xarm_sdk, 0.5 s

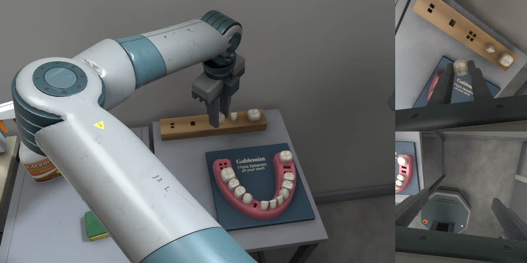R 536 -100 1024, 0 0 -100, 0 -100 0, 128. L 648 296 863, 6 -5 -100, 73 -68 8, 29. Camera 91 368 1506, 62 -2 -78, -3 -100 0
right.set_servo_cartesian([536.1, -99.7, 1023.6, 179.9, 0.2, 0.0])
right.set_gripper_position(850)
left.set_servo_cartesian([647.8, 296.3, 863.4, 175.3, -0.1, 47.1])
left.set_gripper_position(193)

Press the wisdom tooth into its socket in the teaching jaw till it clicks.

right.set_servo_cartesian([536.2, -99.7, 1023.5, 179.9, 0.1, 0.0])
left.set_servo_cartesian([588.0, 290.5, 863.6, 175.5, 0.2, 23.3])
left.set_gripper_position(174)
